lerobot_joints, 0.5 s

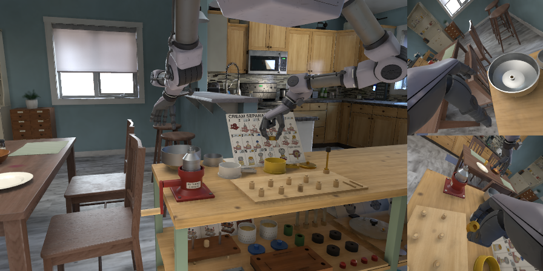R joints -30 41 119 55 -50 -35, 307 -340 1016, 0 0 -100, 71 71 0, 23, tips 15 28 124, 22 65 125, 5 66 125, -12 43 56, -28 40 51. L joints 34 -19 55 157 54 -167, 641 -28 1046, 0 0 -100, -100 0 0, 96, tips 15 12 123, 26 -105 124, 5 -106 125, -16 -106 122, -40 -102 103. Torso joints 712. Base. Camera -487 540 1241, 81 -55 -19, -56 -83 0
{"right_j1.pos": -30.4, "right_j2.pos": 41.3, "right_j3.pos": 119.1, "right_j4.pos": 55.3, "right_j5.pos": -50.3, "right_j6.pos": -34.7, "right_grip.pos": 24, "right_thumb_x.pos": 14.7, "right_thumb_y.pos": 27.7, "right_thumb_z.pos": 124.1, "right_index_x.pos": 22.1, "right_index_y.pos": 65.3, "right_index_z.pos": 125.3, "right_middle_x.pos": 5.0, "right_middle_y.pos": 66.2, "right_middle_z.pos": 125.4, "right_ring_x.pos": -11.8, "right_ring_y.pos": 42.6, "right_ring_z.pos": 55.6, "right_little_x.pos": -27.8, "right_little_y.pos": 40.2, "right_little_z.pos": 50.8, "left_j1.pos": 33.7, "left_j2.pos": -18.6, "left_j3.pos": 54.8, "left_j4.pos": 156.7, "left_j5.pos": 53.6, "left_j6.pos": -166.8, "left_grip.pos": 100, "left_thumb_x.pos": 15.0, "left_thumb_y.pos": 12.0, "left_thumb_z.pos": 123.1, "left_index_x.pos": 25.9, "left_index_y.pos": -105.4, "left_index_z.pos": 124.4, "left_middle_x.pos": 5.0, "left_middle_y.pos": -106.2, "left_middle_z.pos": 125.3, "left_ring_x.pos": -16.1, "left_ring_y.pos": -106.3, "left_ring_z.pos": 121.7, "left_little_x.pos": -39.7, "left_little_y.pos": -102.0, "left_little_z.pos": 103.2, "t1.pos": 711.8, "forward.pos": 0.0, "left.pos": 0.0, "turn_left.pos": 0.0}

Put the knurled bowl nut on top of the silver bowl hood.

{"right_j1.pos": -30.4, "right_j2.pos": 41.2, "right_j3.pos": 119.2, "right_j4.pos": 55.2, "right_j5.pos": -50.3, "right_j6.pos": -34.7, "right_grip.pos": 9, "right_thumb_x.pos": 16.9, "right_thumb_y.pos": 47.3, "right_thumb_z.pos": 118.1, "right_index_x.pos": 21.1, "right_index_y.pos": 54.8, "right_index_z.pos": 122.4, "right_middle_x.pos": 5.0, "right_middle_y.pos": 56.4, "right_middle_z.pos": 121.9, "right_ring_x.pos": -11.6, "right_ring_y.pos": 42.7, "right_ring_z.pos": 55.6, "right_little_x.pos": -27.3, "right_little_y.pos": 39.5, "right_little_z.pos": 51.3, "left_j1.pos": 33.5, "left_j2.pos": -18.5, "left_j3.pos": 55.0, "left_j4.pos": 156.8, "left_j5.pos": 53.7, "left_j6.pos": -166.9, "left_grip.pos": 100, "left_thumb_x.pos": 15.0, "left_thumb_y.pos": 12.0, "left_thumb_z.pos": 123.1, "left_index_x.pos": 25.9, "left_index_y.pos": -105.4, "left_index_z.pos": 124.4, "left_middle_x.pos": 5.0, "left_middle_y.pos": -106.2, "left_middle_z.pos": 125.3, "left_ring_x.pos": -16.1, "left_ring_y.pos": -106.3, "left_ring_z.pos": 121.7, "left_little_x.pos": -39.7, "left_little_y.pos": -102.0, "left_little_z.pos": 103.2, "t1.pos": 711.8, "forward.pos": -9.1, "left.pos": 9.3, "turn_left.pos": 11.7}
